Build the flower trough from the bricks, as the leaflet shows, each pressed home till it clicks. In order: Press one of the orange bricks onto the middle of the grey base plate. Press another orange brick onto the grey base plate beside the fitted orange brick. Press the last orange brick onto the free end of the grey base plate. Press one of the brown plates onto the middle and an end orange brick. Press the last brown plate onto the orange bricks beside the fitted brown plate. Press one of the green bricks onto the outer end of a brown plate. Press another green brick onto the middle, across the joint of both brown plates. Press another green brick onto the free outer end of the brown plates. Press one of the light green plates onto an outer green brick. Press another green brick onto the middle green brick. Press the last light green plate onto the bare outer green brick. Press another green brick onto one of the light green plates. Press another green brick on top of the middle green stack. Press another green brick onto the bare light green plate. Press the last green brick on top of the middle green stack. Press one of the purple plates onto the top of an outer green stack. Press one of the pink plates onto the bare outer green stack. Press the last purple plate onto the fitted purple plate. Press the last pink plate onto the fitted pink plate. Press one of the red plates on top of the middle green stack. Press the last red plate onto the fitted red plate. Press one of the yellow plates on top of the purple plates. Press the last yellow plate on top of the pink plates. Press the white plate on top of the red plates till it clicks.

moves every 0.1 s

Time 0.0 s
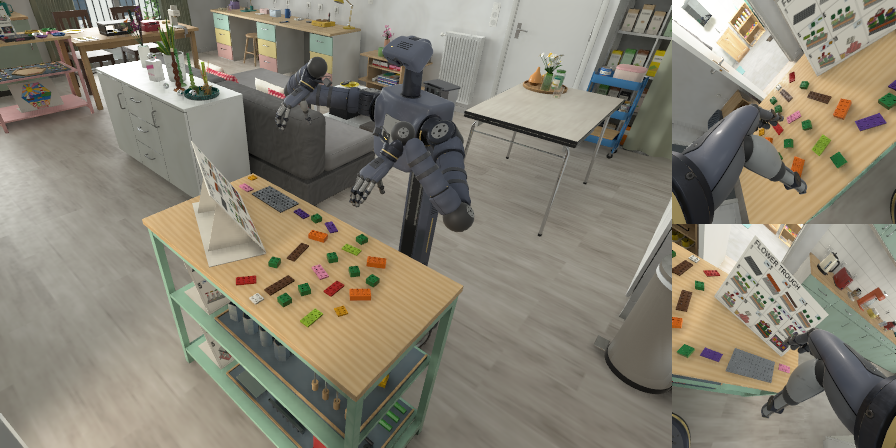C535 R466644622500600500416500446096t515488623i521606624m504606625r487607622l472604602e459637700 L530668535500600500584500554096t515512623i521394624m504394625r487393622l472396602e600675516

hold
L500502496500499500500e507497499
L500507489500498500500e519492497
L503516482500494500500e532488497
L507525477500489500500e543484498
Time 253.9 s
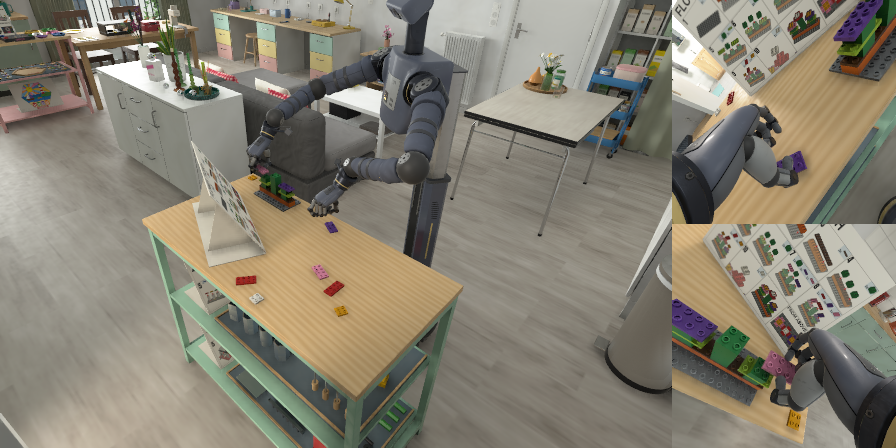C535 R429698629499600500432499426016t518525607i517567608m506545563r490542556l478541551e482639718 L497713568500600500593500538025t516481607i516425607m506456574r490460566l479461559e559633516

R520505489 L525513483500506500500
R508510495 L513513492
R501511500 L504510498
L500505500
hold
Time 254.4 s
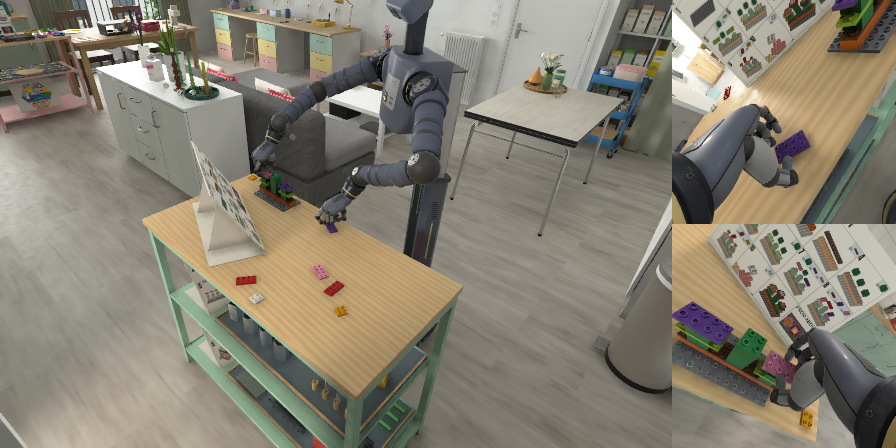C535 R433701627500600500431500427016t518525607i517567608m506545563r490543556l478541551e483642717 L502718565500600500594500534025t516481607i516425607m506456574r490460566l479461559e567632514

hold
R501499499500501500500
hold
hold
L498500501
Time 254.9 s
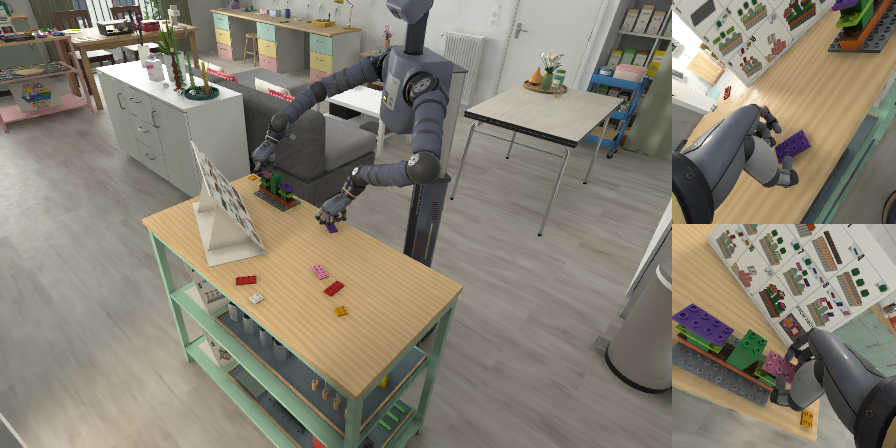C535 R433701627500600500430500428016t518525607i517567608m506545563r490543556l478541551e483642717 L502718565500600500594500534025t516481607i516425607m506456574r490460566l479461559e567632514

hold
hold
R500500501499499499500
R499502501498498496500
R498504502497498493500
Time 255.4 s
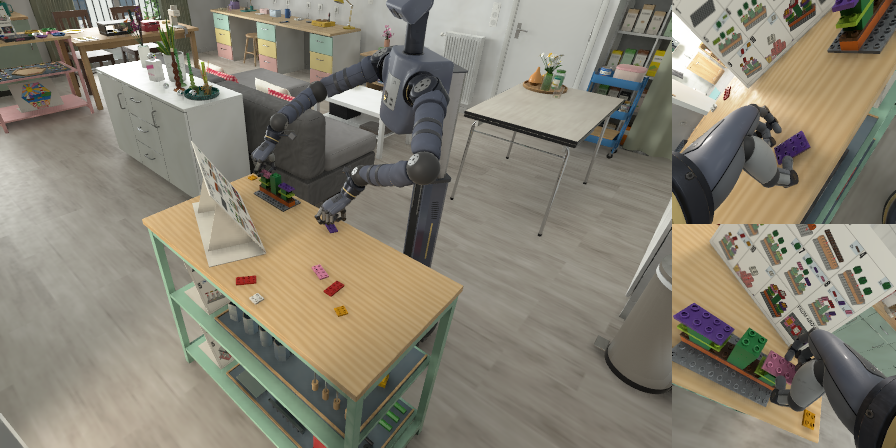C535 R433702627504600498432501427016t518525607i517567608m506545563r490543556l478541551e483642717 L502718565500600500594500534025t516481607i516425607m506456574r490460566l479461559e566632514

R498503501497498495500
Rt499511495i502488495
hold
hold
hold
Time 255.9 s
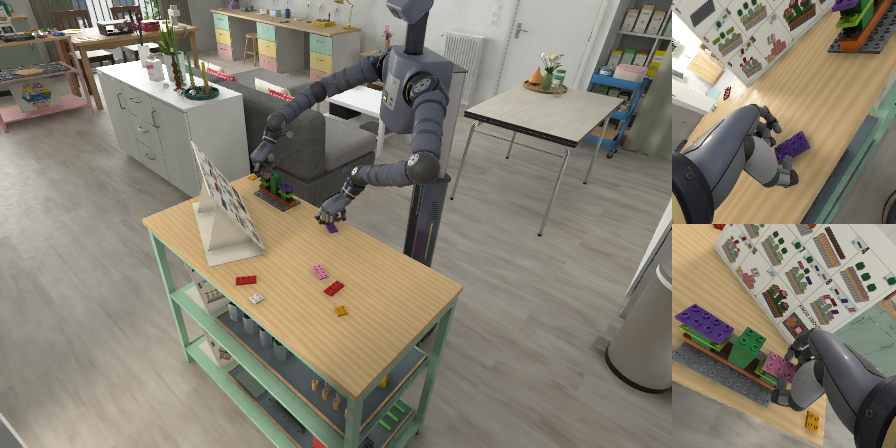C535 R432702627507600496433502426016t517525607i517567608m506545563r490543556l478541551e483642717 L502718565500600500594500534025t516481607i516425607m506456574r490460566l479461559e566632514

R501500499499501500500
R502501499499502500500
R501501499499502500500
R501501500
R501501500
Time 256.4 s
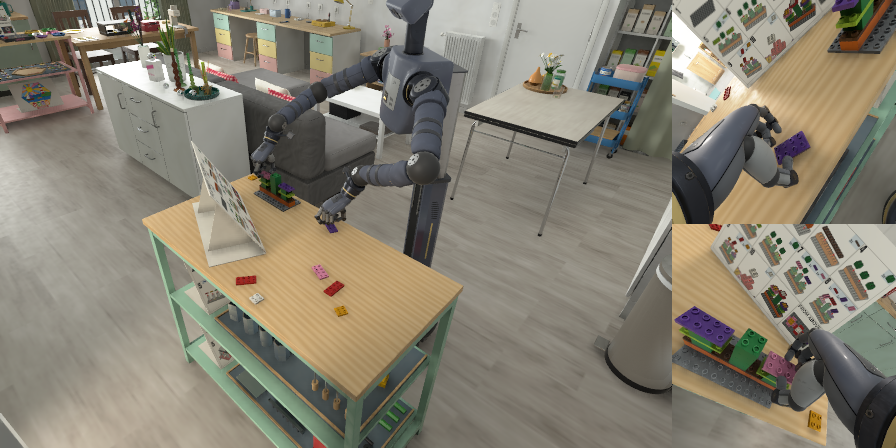C535 R433703627507600495431501427016t517525607i517567608m506545563r490543556l478541551e483643718 L502718565500600500594500534025t516481607i516425607m506456574r490460566l479461559e566632514

R500501501
R499501501
R499501500
R500502500
hold
hold
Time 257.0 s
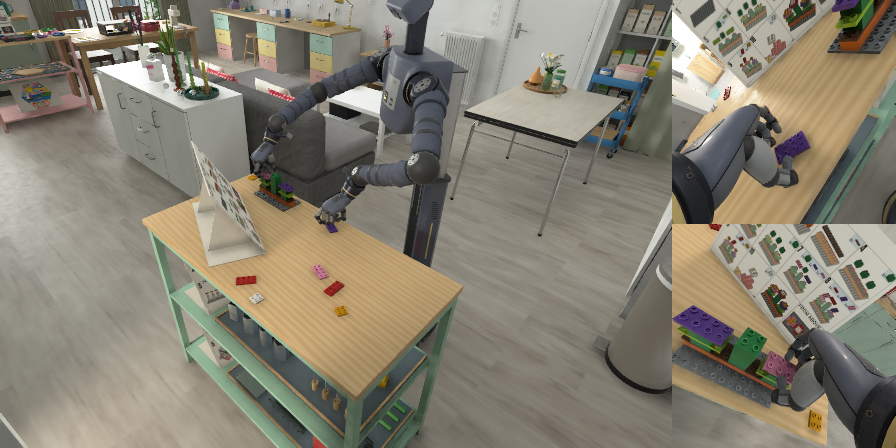C535 R433703627507600495431501427016t517525607i517567608m506545563r490543556l478541551e483643717 L502718565500600500594500534025t516481607i516425607m506456574r490460566l479461559e566632514

R500501500t500508497i502490496
R500500500t500503499i501497499
R500498500t500499500i500501500
R500495500t499498500i499502500
R500492500t499496501i499504500
R501490500t500497500i500504500m500499503r500499502l500499501
R501493500i500503500m500499506r500497503l501497503
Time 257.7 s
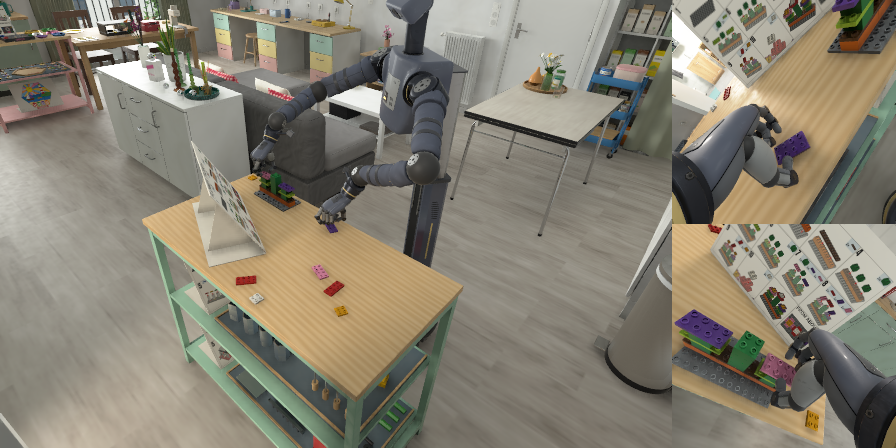C535 R433701627507600495431501427020t516522607i517570608m506545563r490543556l478541551e483642718 L502718565500600500594500534025t516481607i516425607m506456574r490460566l479461559e566632514

Rm500500506r500498506l501498505
Rm500500506r500499504
Rm500500505
Rt500505500i500495500m500500505r500500505l500500504
R500499500
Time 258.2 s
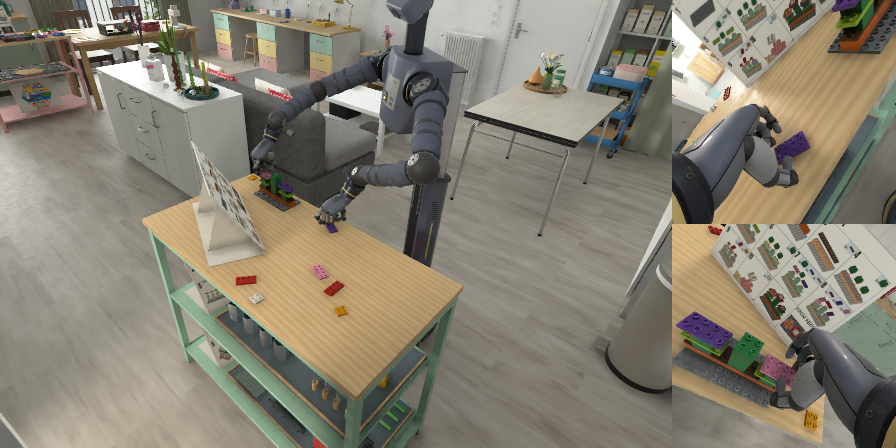C535 R433699627507600495431501427021t517521607i517572608m506544572r490540562l479539556e483642718 L502718565500600500594500534025t516481607i516425607m506456574r490460566l479461559e566632514

Ri501494500
R500499500t501502500i501494500
Ri501494500
R499501501t500502500i500494500
R499502501t500503500i500494500
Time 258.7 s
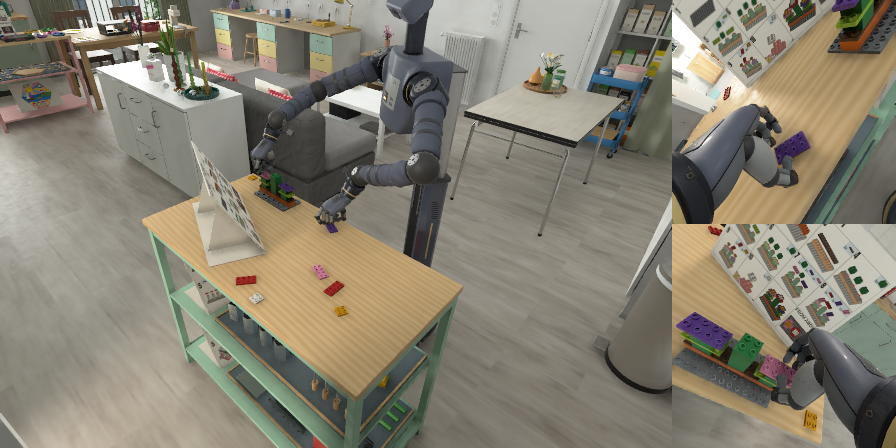C535 R433699627507600495431501427010t517527607i518562608m506544574r490540566l478539560e483642718 L502718565500600500594500534025t516481607i516425607m506456574r490460566l479461559e566632514

R500504500t500504500i501494500
R501506500t500504499i501494499
R501509500t500504499i501494499
R501511501t500504500i500495500
R501516502t500504500
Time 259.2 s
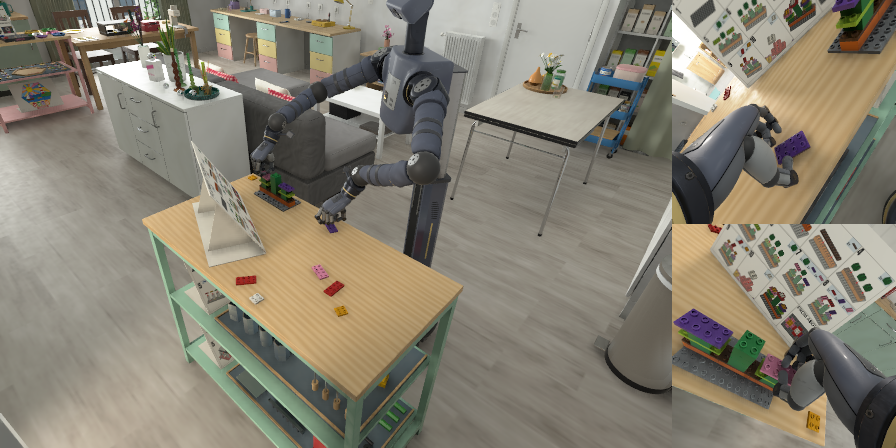C535 R433702627507600494431500427000t518534606i519552607m506544574r490540566l478539560e483643718 L502718565500600500594500534025t516481607i516425607m506456574r490460566l479461559e566632514

R501520503t500504501e501504498
R502523503t500504501 L499500500
R503527504
R503527504t499503502
hold
